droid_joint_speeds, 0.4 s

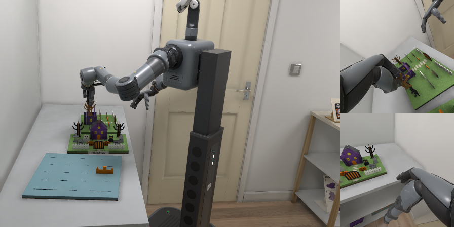R joints 26 71 -59 114 -135 27 -108, 431 -110 78, -10 52 -85, 99 2 -10, 96, tips 17 -13 122, 29 106 123, 6 107 125, -18 107 121. L joints -7 69 -6 123 78 -51 -20, 483 293 178, 6 -5 -100, -69 72 -8, 0, tips 17 -39 122, 24 -53 124, 6 -52 124, -14 -43 56. Torso joints 809. Base. Camera -810 1639 764, 47 -82 -32, -85 -52 9

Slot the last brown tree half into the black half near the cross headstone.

[0.00, 0.00, 0.00, 0.00, 0.00, 0.00, 0.00, 0.00, 0.000, 0.000, 0.000, 0.000, 0.000, 0.000, 0.000, 0.000, 0.000, 0.000, 0.000, 0.000, -0.01, -0.04, -0.03, -0.03, -0.03, 0.06, -0.05, 1.00, -0.002, 0.002, 0.000, 0.000, 0.005, -0.005, 0.000, 0.002, -0.003, 0.000, 0.000, 0.000, 0.000, 0.000, 0.000, 0.000]
